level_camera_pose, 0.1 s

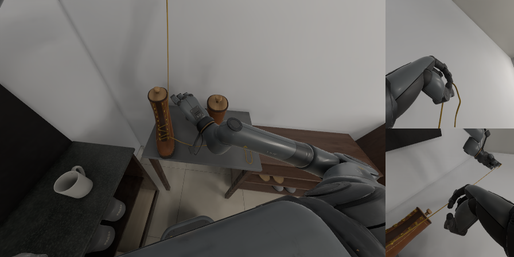R -55 324 404, -44 38 82, -42 -89 19, 3, tips 17 32 107, 25 60 109, 6 44 75, -13 40 67. L -37 -118 459, 96 18 20, -5 84 -55, 0, tips 17 -40 108, 24 -50 109, 6 -45 65, -13 -42 58. Base. Camera 631, 0 76 65, 100 0 0
R486581351456538582458411519003t500500500i500500500m500500500r500500500 L491470365596518520495584445000t500500500i500500500m500500500r500500500 B500500500

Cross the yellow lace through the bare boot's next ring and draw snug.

R488577353449532580453412505003m500500499 L491471365t501495498i500504498
